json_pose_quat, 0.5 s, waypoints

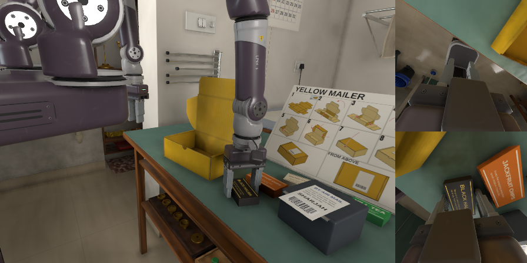R 362 -324 14, 0 0 -100, 81 -58 0, 65. L 331 110 131, 1 0 -100, 14 -99 0, 34. Base. Camera -98 -565 328, 72 63 -30, 67 -75 4
{"right": {"position": [0.362, -0.324, 0.014], "rotation": [0.002, 0.889, 0.457, -0.001], "gripper": 0.065}, "left": {"position": [0.331, 0.110, 0.131], "rotation": [0.001, 0.997, 0.071, 0.005], "gripper": 0.034}, "base": [0.000, 0.000, 0.000]}

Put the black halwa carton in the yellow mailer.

{"right": {"rotation": [0.001, 0.889, 0.457, -0.001], "gripper": 0.058}, "left": {"position": [0.332, 0.110, 0.131]}}
